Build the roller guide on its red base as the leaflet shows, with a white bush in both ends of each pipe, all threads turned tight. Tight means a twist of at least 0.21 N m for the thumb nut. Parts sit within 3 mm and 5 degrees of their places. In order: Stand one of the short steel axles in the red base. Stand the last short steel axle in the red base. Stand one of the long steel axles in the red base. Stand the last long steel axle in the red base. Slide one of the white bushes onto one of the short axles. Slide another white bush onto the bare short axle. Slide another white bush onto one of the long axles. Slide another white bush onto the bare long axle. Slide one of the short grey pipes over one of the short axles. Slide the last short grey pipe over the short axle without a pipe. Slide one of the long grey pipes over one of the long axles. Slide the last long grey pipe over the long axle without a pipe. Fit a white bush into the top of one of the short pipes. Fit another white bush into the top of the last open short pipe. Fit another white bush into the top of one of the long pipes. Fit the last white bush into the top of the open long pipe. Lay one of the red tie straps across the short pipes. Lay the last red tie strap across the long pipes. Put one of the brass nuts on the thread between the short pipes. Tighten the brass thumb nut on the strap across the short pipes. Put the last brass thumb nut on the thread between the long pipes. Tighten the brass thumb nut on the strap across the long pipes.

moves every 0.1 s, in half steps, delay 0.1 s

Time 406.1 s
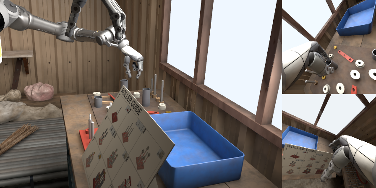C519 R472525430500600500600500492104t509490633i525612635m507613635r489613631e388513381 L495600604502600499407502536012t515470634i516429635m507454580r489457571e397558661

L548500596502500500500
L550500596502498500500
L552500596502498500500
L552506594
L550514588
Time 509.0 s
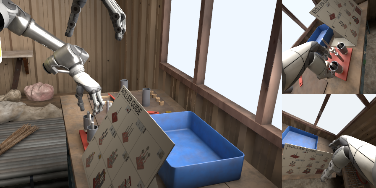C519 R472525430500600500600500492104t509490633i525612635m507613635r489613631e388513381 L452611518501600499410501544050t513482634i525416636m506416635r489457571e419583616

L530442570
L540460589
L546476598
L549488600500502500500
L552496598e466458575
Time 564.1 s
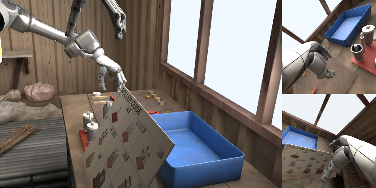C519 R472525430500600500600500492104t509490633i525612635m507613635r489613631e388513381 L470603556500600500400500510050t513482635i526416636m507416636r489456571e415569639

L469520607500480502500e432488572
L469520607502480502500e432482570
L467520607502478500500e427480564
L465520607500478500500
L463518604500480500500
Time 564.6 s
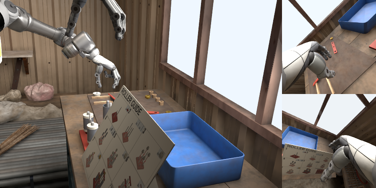C519 R472525430500600500600500492104t509490633i525612635m507613635r489613631e388513381 L462608585500600500401500490050t513482635i526416636m507416636r489456571e395566659

L461520604502480500500
L459520604502480500500
L456524602500478500500e421454543
L456530598500480500500
L457538590502482500500
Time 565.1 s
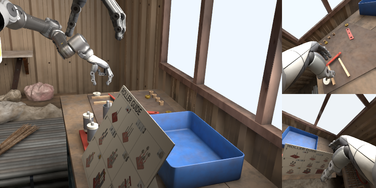C519 R472525431500600500600500492104t509490633i525612635m507613635r489613631e388513381 L450616615500600499405500469050t513482635i526416636m507416636r489456571e367553675

L461548580502482500500
L473548556500488500500
L484542529500494500500
L493526511
hold
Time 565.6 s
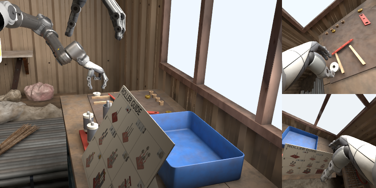C519 R472525431500600500600500492104t509490633i525612635m507613635r489613631e388513381 L444626628500600500408500461050t513482635i526416636m507416636r489456571e357552678

hold
hold
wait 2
L498500498
hold
L500498498
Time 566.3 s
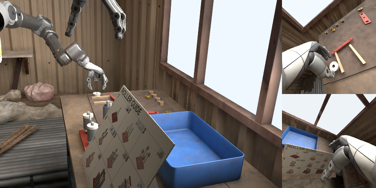C519 R472525431500600500600500492104t509490633i525612635m507613635r489613631e388513381 L444627628500600500408500461050t513482635i526416636m507416636r489456571e357553677

hold
L498498500
hold
L498508500
L498520502t500498500i500501500m500502500
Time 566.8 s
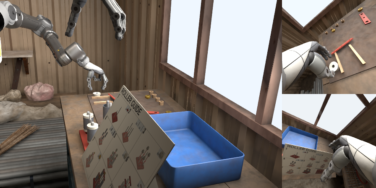C519 R472525431500600500600500492104t509490633i525612635m507613635r489613631e388513381 L444627628500600500408500461050t513482635i526416636m507416636r489456571e357553677

L496530502t501495500i500505500m500505500
L496532500t501494500m500506500e503522494
L498524500t501495500i500506500m500506500
L498510500t501495500i500506500m500506500
L498502500t501495500i500506500m500506500
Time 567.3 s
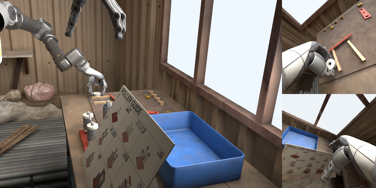C519 R472525431500600500600500492104t509490633i525612635m507613635r489613631e388513381 L444634628500600500408500461037t514476635i526422636m507423636r489456571e357558676

Lt500499500i500501500m500501500
Lt501494498i499502499m500502498r500500499
Lt501489497i499504499m500503498r500500497
Lt501487497i499506499m500506498
Lt501488498i499506499r500500497
L498494500t501489498r500500497
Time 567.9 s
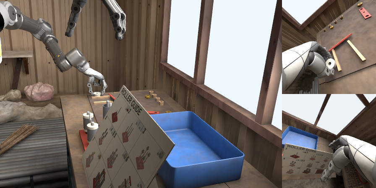C519 R472525431500600500600500492104t509490633i525612635m507613635r489613631e388513381 L444635628500600500408500461034t514474634i526424636m507425635r489456569e357558676

L498480500t501489498r500500497
L500462496t501489498r500500497
L503444490t501489498r500499497
L508434475500504500500t500489498r500499497
L520434450500508500500t500489498r500499497
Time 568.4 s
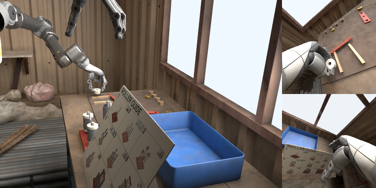C519 R472525431500600500600500492104t509490633i525612635m507613635r489613631e388513381 L444627627500600500408500461034t514475634i526424636m507425635r489456564e358554677

L530442429500512502500t500489498e561514485
L535452417500514502500t500489498r500499498e576528474
L536460409500516500500t500489498e580536467
L534466405500516500500t500489498r500499499e583542459
L532468405500516500500t500489498e584540453
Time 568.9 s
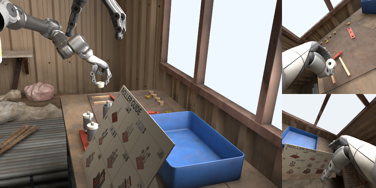C519 R472525431500600500600500492104t509490633i525612635m507613635r489613631e388513381 L452613608500600500404500471034t514475634i526424636m507425635r489454561e374557672

L530470403500516500500t500489498e584534449
L528472403498516500500t500489498e584528443
L526470403498516498500t500489498e581522439
L524472404500516498500t500489498
L522472402500516500500t500489498
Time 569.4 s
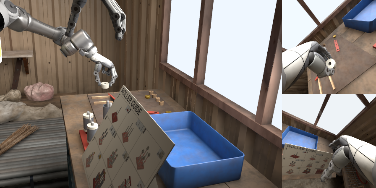C519 R472525430500600500600500492104t509490633i525612635m507613635r489613631e388513381 L461605582500600500401500486034t514475634i526424636m507425635r489454560e396566658

L520472402498516500500t500489498
L518470402498516500500t500489498
L516470402500516498500t500489498e568496424
L514472400500516498500t500489498e564492422
L512474401498516500500t500489498e557492419
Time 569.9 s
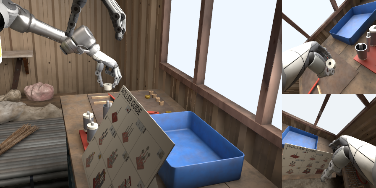C519 R472525430500600500600500492104t509490633i525612635m507613635r489613631e388513381 L467598555500600501400500501034t514475634i526424636m507425635r489454560e416568638

L510478401498516500500t500489498e551494417
L508482405498514498500t500489498e545492418
L505494417498512498500t500489498
L503504436498510500500t500489498
L501516464498508500500t500489498
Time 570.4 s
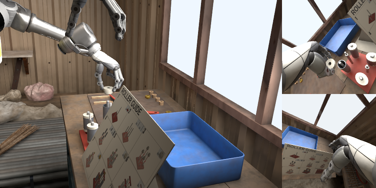C519 R472525430500600500600500492104t509490633i525612635m507613635r489613631e388513381 L470594528500600500401500514034t514475634i526424636m507425635r489454560e429567617

L499520488t500489498
L498512500t500489498
L496502502t499489498
Lt499489498
Lt499489498
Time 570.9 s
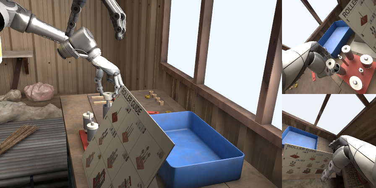C519 R472525430500600500600500492104t509490633i525612635m507613635r489613631e388513381 L470597523500600500402500518034t514475634i526424636m507425635r489454560e429569613

Lt499489498m499505499
Lt499489498
L498498504t499489497
L499498506t499489497
Lt499489497
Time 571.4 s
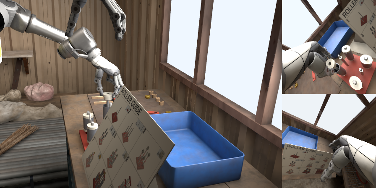C519 R472525430500600500600500492104t509490633i525612635m507613635r489613631e388513381 L471597523500600500402500518034t514475634i525424636m506425636r489454560e429569614

Lt499489498
Lt499489498i500506498
Lt499489498
L496500502500500498500t499489498
L494506502500500496500t499489498
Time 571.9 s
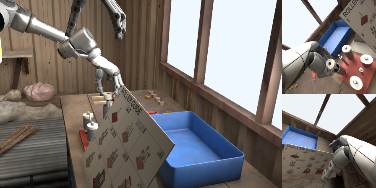C519 R472525430500600500600500492104t509490633i525612635m507613635r489613631e388513381 L471597523500600500402500518034t514475634i526425635m506425636r489454560e429569614

L496510502t499489497
L498510502500500498500t498489497
L498510502t498489497
L496510502t498489498
L496510502t498489498
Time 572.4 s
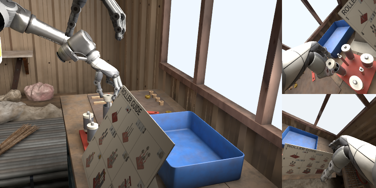C519 R472525430500600500600500492104t509490633i525612635m507613635r489613631e388513381 L470600523502600500402502518034t514475634i526425635m506425636r489454560e428570614

L498508502t498489498
L498508502t498489498
L498510502t498489498
L498510502t498489498
L498508502t498489497
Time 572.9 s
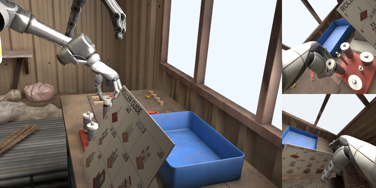C519 R472525430500600500600500492104t509490633i525612635m507613635r489613631e388513381 L470603524502600500402502518034t514475634i526425635m506425636r489454560e427572614

L498510502t498489497m501505498
L498510502t498489498
L496510502t498489498
L496508502t498489498
L498508502t498488498
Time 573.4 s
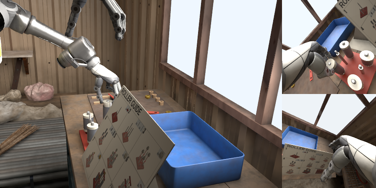C519 R472525430500600500600500492104t509490633i525612635m507613635r489613631e388513381 L470606524502600500402502518034t514475634i526425635m507425635r489454560e426574614

L498508502t498489498m500504499
L498506502t499495500i500502500m500502500
L498500502t500501500i500499500m499500500
Lm500499500
Li500499500
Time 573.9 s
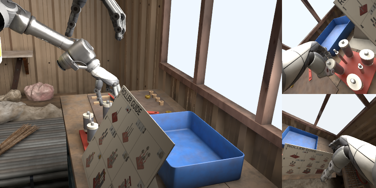C519 R472525430500600500600500492104t509490633i525612635m507613635r489613631e388513381 L470608524502600500402502518035t514476634i527424635m507425636r489454560e426575614

Lt500501500i500499500m501499500
Lt500502500i500498500m500498500
Lt499506500i500495500m500493500r500501502
L498492500i499494500m500493500r500502505
L498484500m500495500r500501506e508486499
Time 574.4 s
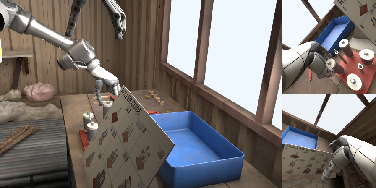C519 R472525430500600500600500492104t509490633i525612635m507613635r489613631e388513381 L470608524502600500402502518041t514479634i526421635m507421636r489454561e425575614

L498474502t500501500r500501506
L498464502r500501506
L496462502
L498468502
L498480502r500500501
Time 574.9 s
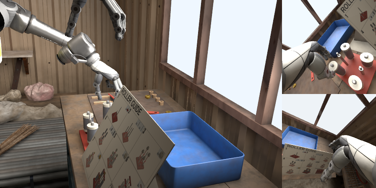C519 R472525430500600500600500492104t509490633i525612635m507613635r489613631e388513381 L470601523502600500402502518050t513482634i526417635m507416636r489456570e428571614

hold
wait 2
Lt500501500i500498501m499501499
Lt499506501i498491502m499511495
Lt497516501i495481501m498527478
Lt496523499i492479499m499534457
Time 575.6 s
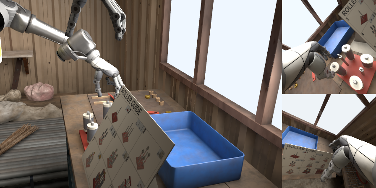C519 R472525430500600500600500492104t509490633i525612635m507613635r489613631e388513381 L470599523502600500402502518053t513486635i524410637m506424632r489456571e428570614

Lt497521498i494481497m501522458
Li496490498m501509472
Lm501501487
Li499499500m500501493
hold
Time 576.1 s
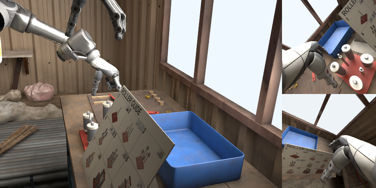C519 R472525430500600500600500492104t509490633i525612635m507613635r489613631e388513381 L470599523502600500402502518073t509510633i517388634m506453584r489456571e428570614

L501494506500502500500t501495501i500503501
L505486512500506500500t501491501i499506501
L512486523500516500500t502489501i500509501
L521496534500526500500t502490500i500510500
L528504546500532500500t502491499i500510499
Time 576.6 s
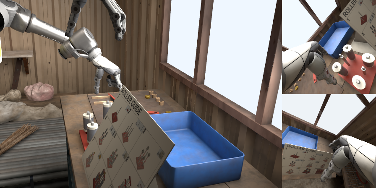C519 R472525430500600500600500492104t509490633i525612635m507613635r489613631e388513381 L472597527502600500403502526058t510500634i516397636m506453580r489456571e427567620

L530512552500536500500t502491496i500510497
L532516551498538500500t502491493i500510494
L534518551498538500500t503490490i500510491
L534520551500538500500t502490492i500509491e484470548
L532524551500538500500t502490495i500509494e487468539
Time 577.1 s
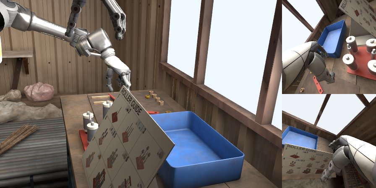C519 R472525430500600500600500492104t509490633i525612635m507613635r489613631e388513381 L482601540501600500418501557034t514484626i517415628m506453580r489456571e422560636

L532524551500538500500t500500502i500500501e491468531
L532524551498536500500t499499501i500503499m500500498r500500499
L532524551498536500500t499505500i500503499m500499500r500500501
L532524551500538500500t500500497i500502498
L532524551500538500500t500498498i500502500m500500501r500500501
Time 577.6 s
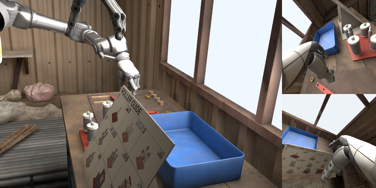C519 R472525430500600500600500492104t509490633i525612635m507613635r489613631e388513381 L490608552501600499440501580027t514480624i517421624m506453579r489456571e420553642

L532526551500538500500t501496499
L532526549502538500500t500496500
L532528549502538500500
L532532549500538500500i500502499
L532536549500538500500t500496499i501505498m500500498r500500498
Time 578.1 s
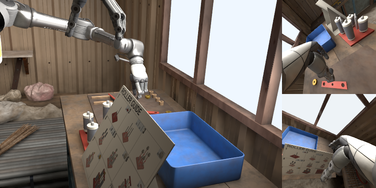C519 R472525430500600500600500492104t509490633i525612635m507613635r489613631e388513381 L500616565500600500472500596023t515477622i517423624m506453580r489456572e423551639

L532542547502536500500t500500499i500501500m501500500r500500499
L530548546502536500500t500499500i500499501m500500501
L521550536502528498500m500500501r500500501
L510544521502516498500i500499500
L501528510502508500500
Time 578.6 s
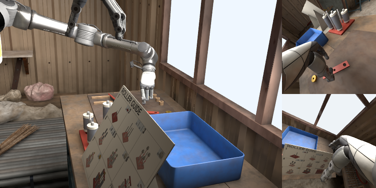C519 R472525430500600500600500492104t509490633i525612635m507613635r489613631e388513381 L508628577500600499504501600021t515476622i517424624m507453580r489456571e431556623

L498510504
hold
hold
hold
L496510500
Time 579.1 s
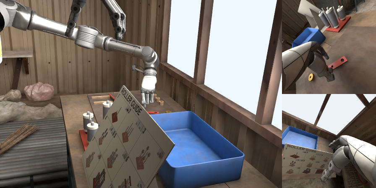C519 R472525430500600500600500492104t509490633i525612635m507613635r489613631e388513381 L509632578500600500507500600021t515475622i517424624m507453580r489456571e432558618

L496524500t500498500i500502500
L496532500t501495500i501505500
L496530500t501495500
L494518501t501495500i501505500
L494506502t501495500i500505500
